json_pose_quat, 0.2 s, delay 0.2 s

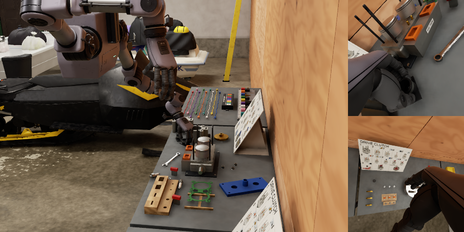R 377 -456 1452, -40 23 -89, 71 -54 -46, 96, tips 15 -12 123, 26 105 124, 5 106 125, -16 106 122, -40 102 103. L 319 524 842, 0 0 -100, -80 60 0, 26, tips 14 -26 124, 22 -67 126, 5 -68 125, -11 -40 60, -27 -38 55. Base. Camera 614 -1585 1753, -16 93 -33, 99 16 -2
{"right": {"position": [0.377, -0.456, 1.452], "rotation": [0.199, -0.867, -0.438, 0.129], "gripper": 0.096, "thumb": [0.015, -0.012, 0.123], "index": [0.026, 0.105, 0.124], "middle": [0.005, 0.106, 0.125], "ring": [-0.016, 0.106, 0.122], "little": [-0.040, 0.102, 0.103]}, "left": {"position": [0.319, 0.524, 0.842], "rotation": [0.000, 0.447, -0.895, -0.001], "gripper": 0.026, "thumb": [0.014, -0.026, 0.124], "index": [0.022, -0.067, 0.126], "middle": [0.005, -0.068, 0.125], "ring": [-0.011, -0.040, 0.060], "little": [-0.027, -0.038, 0.055]}, "base": [0.000, 0.000, 0.000]}

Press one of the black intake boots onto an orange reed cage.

{"left": {"position": [0.324, 0.505, 0.884], "rotation": [0.005, 0.604, -0.797, 0.000], "gripper": 0.012, "thumb": [0.020, -0.065, 0.106], "index": [0.020, -0.045, 0.118], "middle": [0.005, -0.048, 0.117], "ring": [-0.011, -0.041, 0.057], "little": [-0.027, -0.038, 0.053]}}
